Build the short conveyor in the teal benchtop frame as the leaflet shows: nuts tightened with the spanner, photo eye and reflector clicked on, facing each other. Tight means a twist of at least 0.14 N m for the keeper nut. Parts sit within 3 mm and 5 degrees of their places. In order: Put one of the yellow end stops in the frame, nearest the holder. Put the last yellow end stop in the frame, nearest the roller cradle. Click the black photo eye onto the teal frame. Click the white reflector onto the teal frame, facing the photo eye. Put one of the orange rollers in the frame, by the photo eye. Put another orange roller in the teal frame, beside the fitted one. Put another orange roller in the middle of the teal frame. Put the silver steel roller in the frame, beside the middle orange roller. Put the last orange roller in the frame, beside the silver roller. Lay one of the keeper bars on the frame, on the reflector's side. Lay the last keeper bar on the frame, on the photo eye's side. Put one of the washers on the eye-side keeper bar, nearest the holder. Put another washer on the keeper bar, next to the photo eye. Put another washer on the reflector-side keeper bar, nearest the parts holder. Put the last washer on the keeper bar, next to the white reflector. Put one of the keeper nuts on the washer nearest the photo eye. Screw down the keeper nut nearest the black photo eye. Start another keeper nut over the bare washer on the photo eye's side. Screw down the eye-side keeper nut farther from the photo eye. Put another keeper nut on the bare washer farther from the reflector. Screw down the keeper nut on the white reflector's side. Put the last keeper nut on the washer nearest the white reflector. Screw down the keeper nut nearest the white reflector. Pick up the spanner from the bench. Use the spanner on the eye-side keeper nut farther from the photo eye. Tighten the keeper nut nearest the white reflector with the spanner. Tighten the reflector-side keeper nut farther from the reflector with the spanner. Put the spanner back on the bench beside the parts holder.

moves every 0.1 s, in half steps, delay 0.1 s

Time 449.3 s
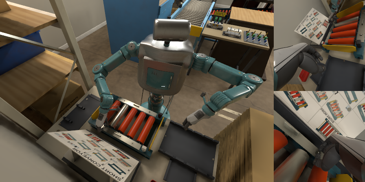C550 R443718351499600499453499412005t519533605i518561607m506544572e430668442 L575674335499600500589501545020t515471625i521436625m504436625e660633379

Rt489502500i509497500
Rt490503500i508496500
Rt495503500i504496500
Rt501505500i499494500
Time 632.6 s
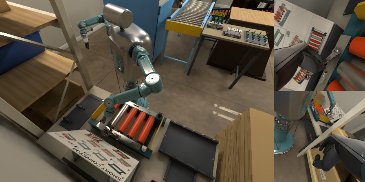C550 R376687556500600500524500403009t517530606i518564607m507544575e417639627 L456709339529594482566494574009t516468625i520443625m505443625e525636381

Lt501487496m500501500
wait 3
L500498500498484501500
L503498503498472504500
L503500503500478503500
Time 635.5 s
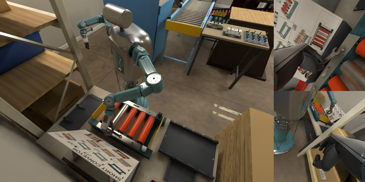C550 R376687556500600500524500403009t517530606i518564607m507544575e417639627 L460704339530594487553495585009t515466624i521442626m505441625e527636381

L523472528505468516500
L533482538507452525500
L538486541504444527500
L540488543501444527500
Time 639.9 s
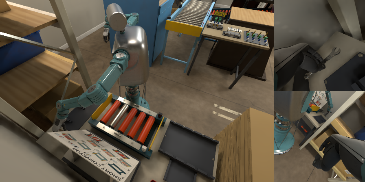C550 R420687590500600500467500405009t517530606i518564607m507544575e494639627 L371724344506600496547501588009t516465625i521442626m505441625e444641364

L495532494498500501500
L500524500
L500518500
L500516500e501518502
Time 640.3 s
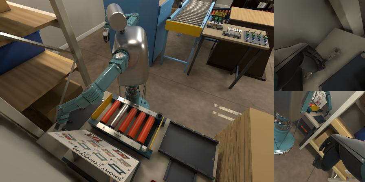C550 R420687590500600500467500405009t517530606i518564607m507544575e494640627 L370732342507600495547501588009t515465625i521442626m505441625e439643366

L500510500e503514500
hold
hold
Lt500492497i500505498m500503499
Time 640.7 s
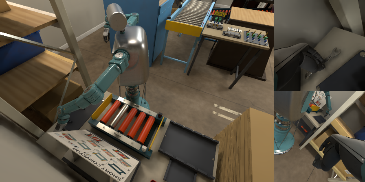C550 R420687590500600500467500405009t517530606i518564607m507544575e494639627 L369734342506600495547502588009t515466625i521442626m505441625e439645367

L502502499t500497499i500502499m500501499
Lt500501500i500499500m500499500
Lt500501500i500498500m500499500
Lt500502500i500498500m500498500
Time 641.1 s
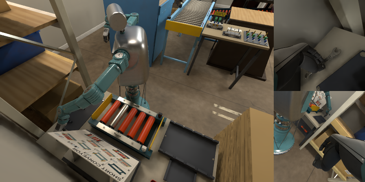C550 R420687590500600500467500405009t517530606i518564607m507544575e494639627 L370734342506600495547501588011t515466625i521441626m505440625e439645366

Lt500503500i500497500m500497500
Lt500507500i500493500m500494500
Lt500508500i500492500
Lt500508500i500492500m500497500
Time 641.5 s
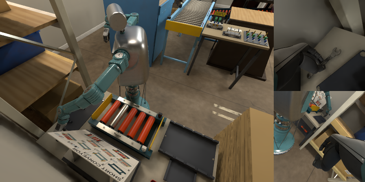C550 R420687590500600500467500405009t517530606i518564607m507544575e494639627 L370734342506600495547501588016t515468624i521438625m505437625e439645366

hold
L500496500
L500472500501506502500
L501444504503514503500i499498500
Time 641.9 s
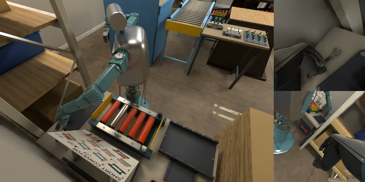C550 R420687590500600500467500405009t517530606i518564607m507544575e494639627 L370734342506600495547501588028t515476624i521431625m504434625e439645366

L507422515503520503500m500498500
L512412531504522505500t500503500i500497500m500495500
L518412547505524503500t500504500i501497500m500493500
L522416559505526503500t500504500m500494500
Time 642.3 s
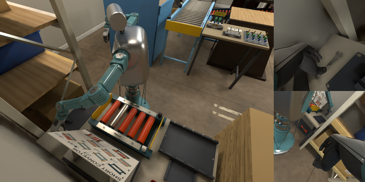C550 R420687590500600500467500405009t517530606i518564607m507544575e494639627 L371719345503600496558501582032t515477624i521428625m504432625e451640362

L521428558505524503500
L517440550504518502500i500499500
L512458537503514500500
L509474524503508500500
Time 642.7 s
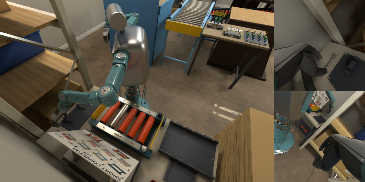C550 R420687590500600500467500405009t517530606i518564607m507544575e494639627 L375703357500600499570501571039t515480624i521426625m504426625e463638359

L503488510503504500500
hold
hold
hold
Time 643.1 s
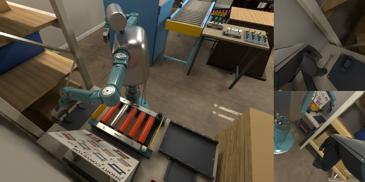C550 R420687590500600500467500405009t517530606i518564607m507544575e494639627 L376700360500600500573500568040t515480624i521426625m504426625e465638358

hold
hold
hold
hold
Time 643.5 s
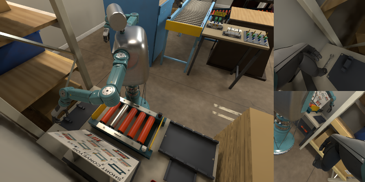C550 R420687590500600500467500405009t517530606i518564607m507544575e494639627 L376700360500600500573500568040t515480624i521426625m504426625e465638358

hold
hold
hold
hold
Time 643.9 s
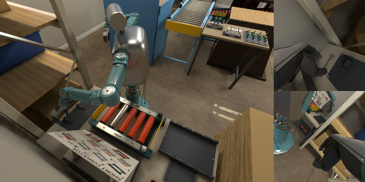C550 R420687590500600500467500405009t517530606i518564607m507544575e494639627 L376700360500600500573500568040t515480624i521426625m504426625e465638358

done
